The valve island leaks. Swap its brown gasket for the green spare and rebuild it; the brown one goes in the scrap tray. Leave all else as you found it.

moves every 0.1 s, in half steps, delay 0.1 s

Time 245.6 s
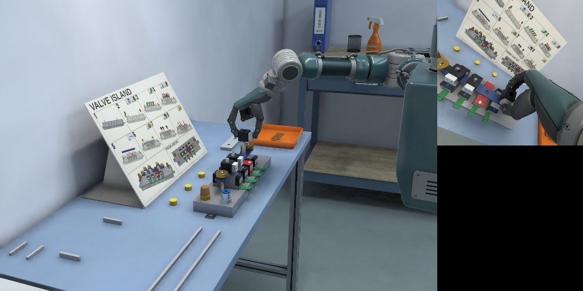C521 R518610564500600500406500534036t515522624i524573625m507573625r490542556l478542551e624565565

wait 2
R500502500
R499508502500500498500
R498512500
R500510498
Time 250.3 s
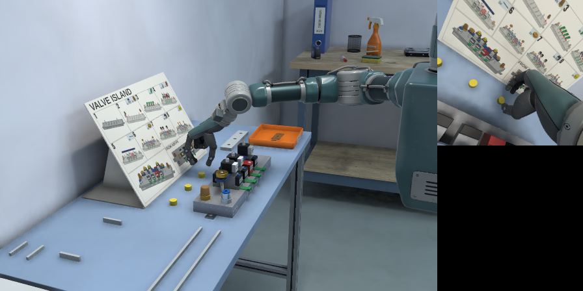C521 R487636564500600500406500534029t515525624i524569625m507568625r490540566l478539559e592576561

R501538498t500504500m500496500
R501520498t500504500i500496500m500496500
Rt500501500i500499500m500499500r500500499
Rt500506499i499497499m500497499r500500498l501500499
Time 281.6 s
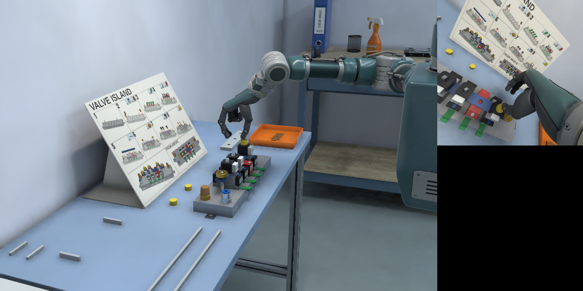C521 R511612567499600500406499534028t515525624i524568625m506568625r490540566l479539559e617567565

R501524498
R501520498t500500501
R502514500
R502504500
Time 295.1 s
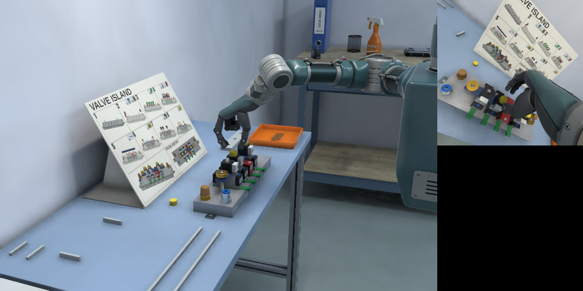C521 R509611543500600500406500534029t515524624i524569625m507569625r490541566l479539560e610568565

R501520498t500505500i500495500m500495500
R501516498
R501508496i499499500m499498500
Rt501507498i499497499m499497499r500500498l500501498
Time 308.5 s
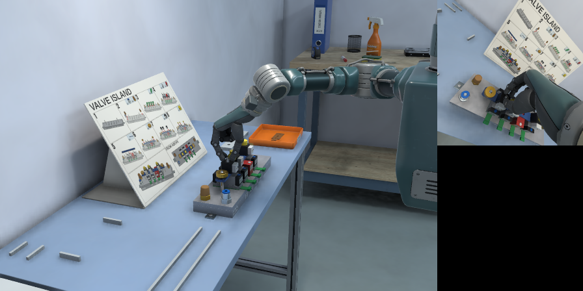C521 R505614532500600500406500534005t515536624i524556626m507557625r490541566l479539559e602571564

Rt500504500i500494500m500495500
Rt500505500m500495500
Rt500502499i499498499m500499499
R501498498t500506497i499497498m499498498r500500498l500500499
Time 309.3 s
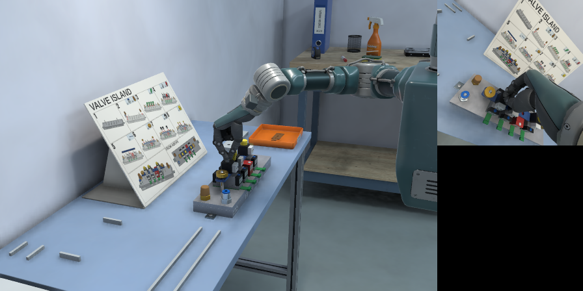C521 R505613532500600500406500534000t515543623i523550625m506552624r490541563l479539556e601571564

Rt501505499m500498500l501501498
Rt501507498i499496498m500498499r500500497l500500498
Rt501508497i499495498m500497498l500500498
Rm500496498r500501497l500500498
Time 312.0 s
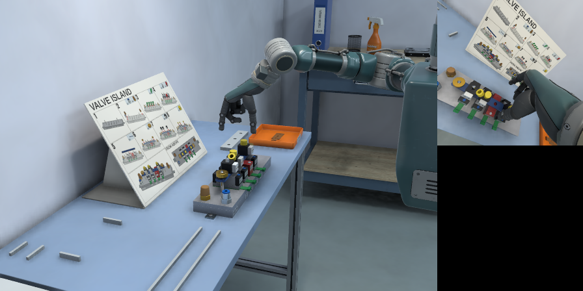C521 R512601552500600500406500534065t515492624i517602625m506544582r490541566l478539559e615565566

Rm500498490
Rm500500495
Rt500499500
hold
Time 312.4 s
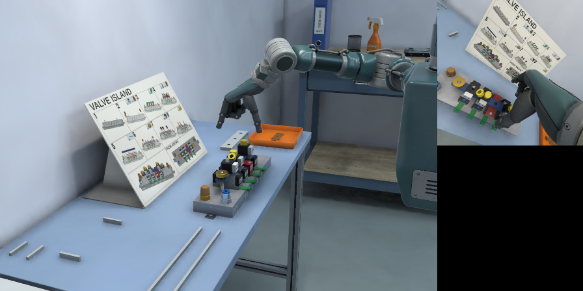C521 R512601552500600500406500534070t515488623i515603625m506544575r490541566l478539559e615565566

R499502490496500501500t500511502i500494501
R494506477485500506500t500517502i500489501
R490510459473500509500i500490500e508502500
R488514445462500514500t500510500
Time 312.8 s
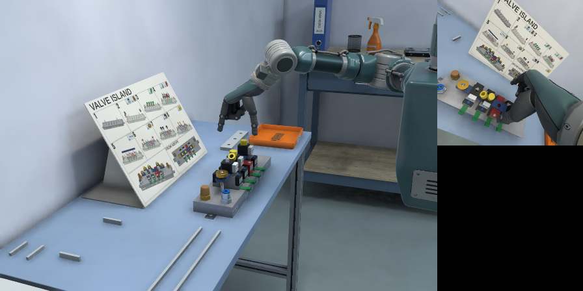C521 R510603546495599487406500534048t515504625i515591626m506544574r490541566l478539559e615566565

R488518445460500514500t500509499i500493499
R491522459470500510500t500510500i500489500
R494524475481500507500t500511500i500488500
R497524486t500510500i500488500
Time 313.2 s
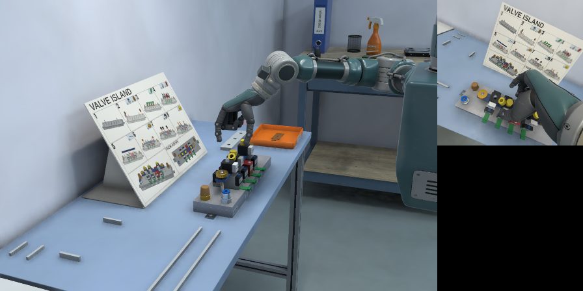C521 R508607538488594468406500534031t515516625i515579626m506544574r490541566l478539559e617568565

R500520494t500509500i500488500
Rt500507500i500495500
Rt500502500i500495500
hold
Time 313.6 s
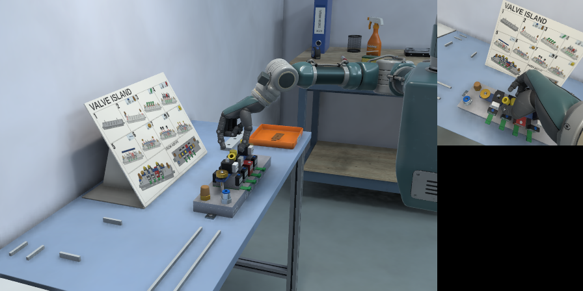C521 R508609538488594468406500534019t515523625i515571626m506544574r490541566l478539559e618569565

Rt500504499i500492499m500500499r500500499l501500499
Rt500502500i499499500m501500500r500500501l501500500
hold
R501504498m500500501l500500501
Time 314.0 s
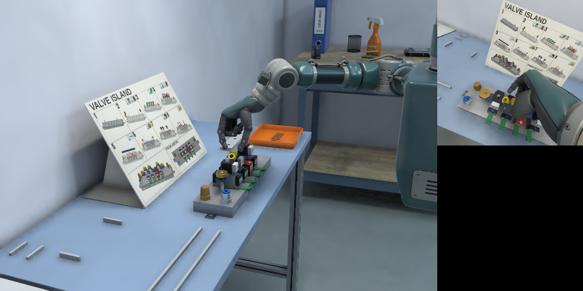C521 R508609538488594468406500534016t515525624i515568626m507544574r491540566l479539559e618569565

R502514500i500501500
R500520500
R500522500
R500520498t500503500i500498500
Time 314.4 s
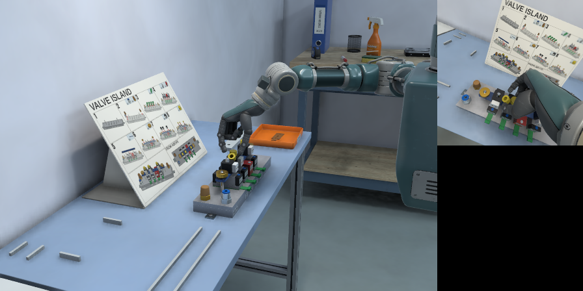C521 R508613538488594468406500534017t515524625i515569626m506544574r490541567l479539560e618570565

R501516498t501507499i501493499m500500499r500500498l500500499
R501510498t500503500i500497500m500499500r499500500l501500500
Rt500503499i500497499m500500499l501500500
Rt500506499i500494499m500500498r500500499l500500499
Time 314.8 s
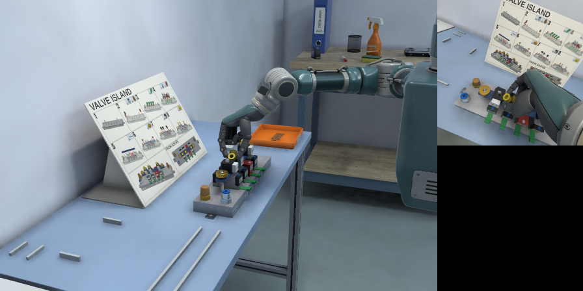C521 R508616539488594468406500534009t515529624i515564625m506543574r490540566l479539559e618571565

Rt500501500i500498500m500501500r500500499l499500500
Rt500504499i500496499m500500499r500500498l500500499
Rt500508498i501492498m500500497r500500497l501500497
Ri501491497
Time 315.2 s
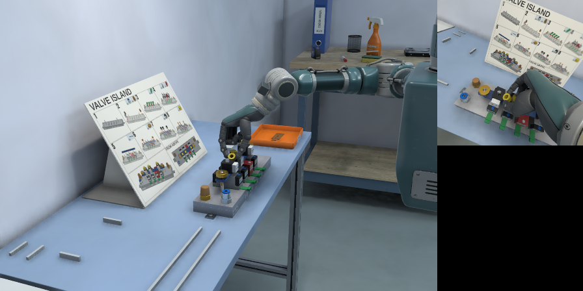C521 R508616539488594468406500534006t515532624i515562625m506544572r490540564l479539558e618571565

Rt501509498i502491498m500500497r500500497
Rt501510497m500500497r500500497l501501498
Rm500500497l500501498
Ri501490497m500500497r500500497l500500498
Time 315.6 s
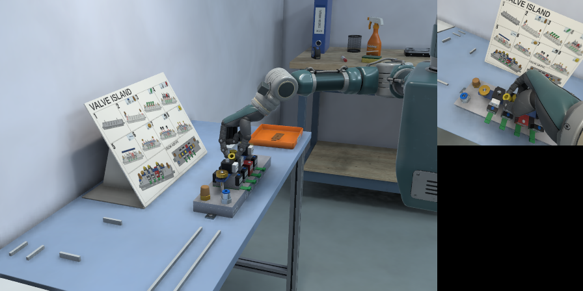C521 R508616539488594468406500534005t515533624i516562625m507544567r490540560l479540554e618571565

Rm500500497l500500498
Rt501509498m500500497r500501497l500501498
hold
R501498498m500501498l500501499
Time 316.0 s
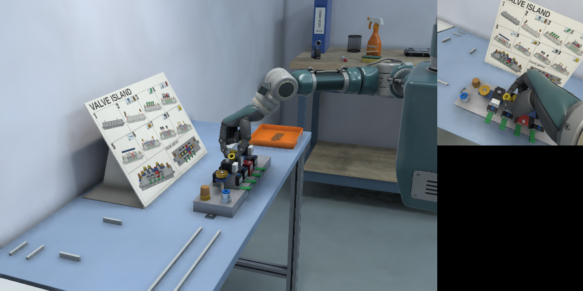C521 R508616539488594468406500534005t515532624i516561625m507544564r490541557l478541552e618571565

R501488498
R501476498t501510497r500501499l500501499
R501468498
R501470498
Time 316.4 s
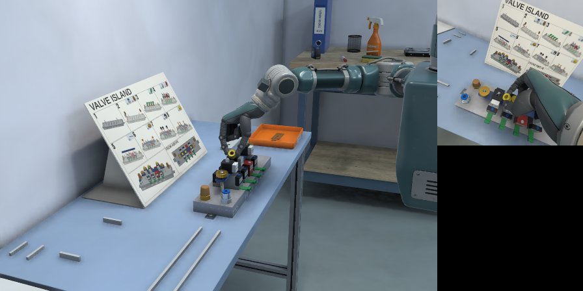C521 R508611539488594468406500534005t515532624i516561625m507545563r490542556l478542551e618570565

R501476496r499501499
R501482496
hold
hold
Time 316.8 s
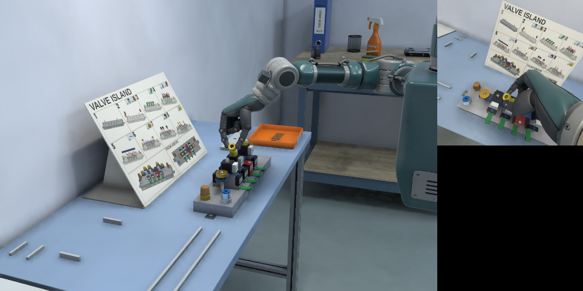C521 R508608539488594468406500534005t515532624i516561625m507545563r490543556l478542551e618569565

hold
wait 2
R485488481508500498500
R470480462515500494500
R454482442521500493500e419498498
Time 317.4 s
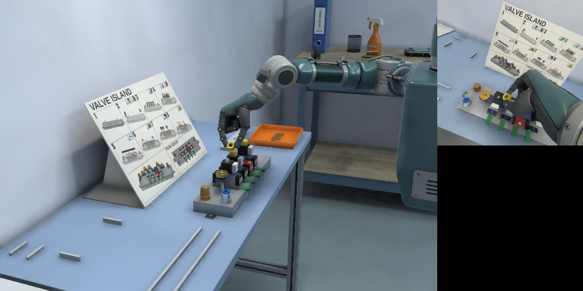C521 R505606536490596472406500534005t515532624i516561625m507545563r490543556l478542551e612569565

R446494433525500492500
R445510432527500491500
R446524433529500491500
R446532435530500490500
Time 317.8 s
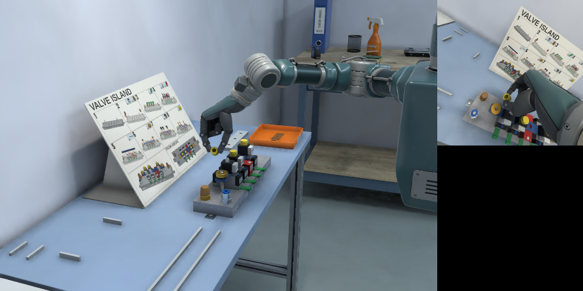C521 R494608523497599490406500534005t515532624i516561625m507545563r490543556l478542551e590570562

R446532433530500490500
R445534432529500491500e392500449
R445534432529500491500
R443534432529500491500
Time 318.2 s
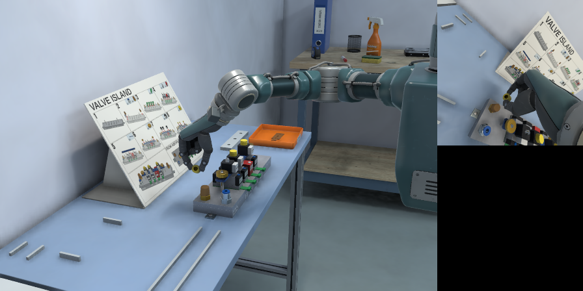C521 R483615510504599511406500534005t515532624i516561625m507545563r490543556l478542551e568571551

R445534432529500491500
R445534432529500491500
R445534432529500491500
R443536432529500491500e423502400
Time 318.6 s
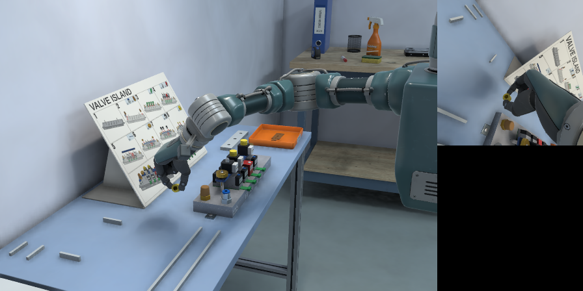C521 R471623497511595530406501534005t515532624i516561625m507545563r490543556l478542551e548572534

R444536434529500491500t502510497e428504390
R447534437527500493500e438504388
R452532440525500494500e453518388
R463524454519500495500e471522410
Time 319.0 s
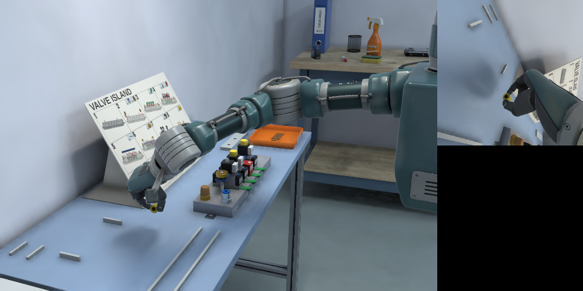C521 R460629485517586548406500534005t516532624i516561625m507545563r490543556l478542551e535574511

R477516469512500497500e484524438
R491508488506500499500
R499502496
hold
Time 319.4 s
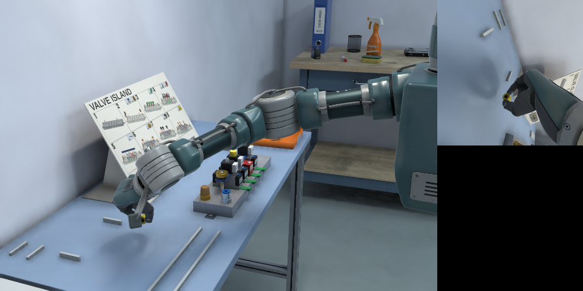C521 R457632481520583553406500534005t516532624i516561625m507545563r490543556l478542551e533576502

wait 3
R502500500
hold
hold
R502512500
R502526500
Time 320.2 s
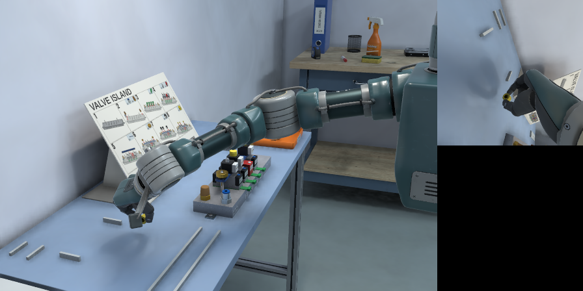C521 R457632482519583553406500534005t516532624i516561625m507545563r490543556l478542551e533577502

R502532500
R502526500
R502518500
R501512498t500507498i501492498
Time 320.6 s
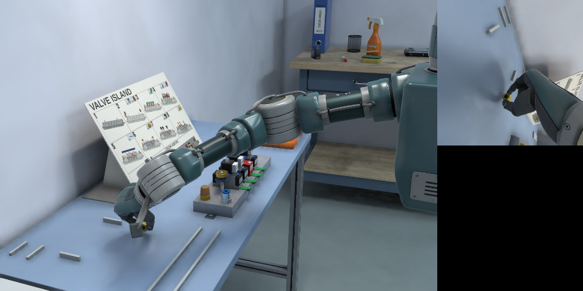C521 R457638482519583553406500534005t516532624i516561625m507545563r490543556l478542551e534580501

R501506498t500502499i500497499
R501502498t500499500i500501500
Rt500499500i500501500
R502500500t500499500i500502500
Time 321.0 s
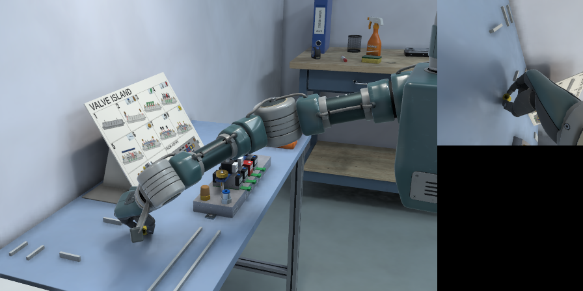C521 R457639482519583553406500534007t516531624i516562625m507545563r490543556l478542551e534581501

Rt500498500i500502500
Rt500495500i500505500m500500502r500499501l500499501
Rt500495500m500500504r501497503l500500503
Rm500500506r500498506l500499504
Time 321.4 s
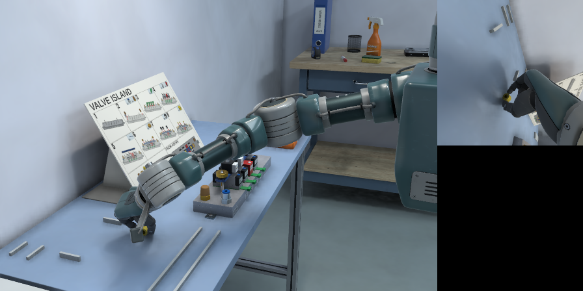C521 R457639482519583553406500534014t516527624i516567625m507545565r490541557l478541552e534581501

R502496500t499498500i499502500m500500506l501497504
R502478500r500500503l501498505
R502460500496500501500r500500502
R502464501479500507500m500500502r500500502
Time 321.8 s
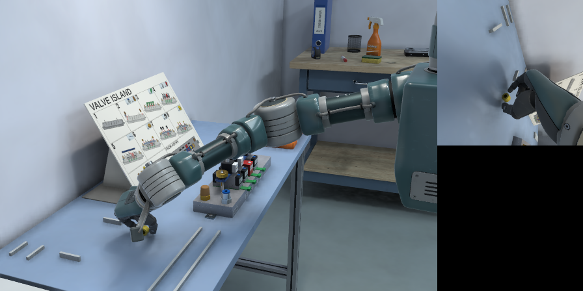C521 R457635482519583552406500534017t515525624i515569625m507545571r490540562l478539558e534579502

R503480505462500514500r500500502l500500502
R506490509451500519500m499500502r500500502e533510580
R506492509449500519500r500500502
R506492509449500517500m500500502
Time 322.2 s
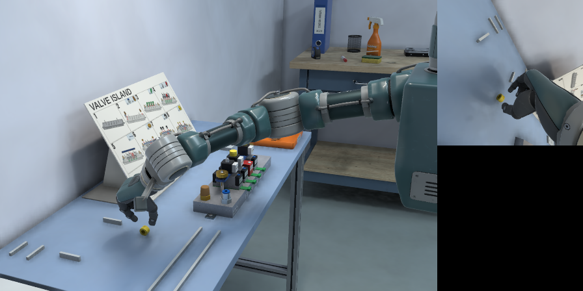C521 R457633482510595528406500534017t515525624i515569625m506544572r490540565l478539560e540580517

R506494507449498517500
R504496507447498520500m500499501
R504496507447500520500
R506496507449500517500
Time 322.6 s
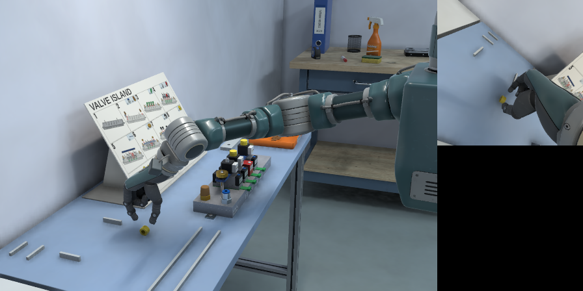C521 R458632483497600492406500534016t515525624i515569625m506544574r490540566l478539560e551588530

R506496507449500517500e556536541
R504498507449500519500e557538535
R504500507449500519500e555540527
R503500505453500518500
